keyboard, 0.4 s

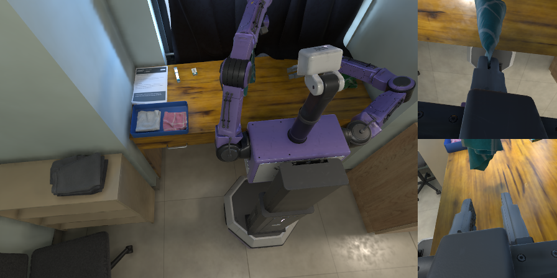R 391 980 909, -95 31 -5, -5 0 100, 36. L 163 748 872, 0 100 -1, 100 0 1, 2. Base. Camera 1179, -4 88 47, 100 4 0

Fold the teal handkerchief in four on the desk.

R> a6 f1 s1 j1 L> d3 s2 k4 q15 l2 x2
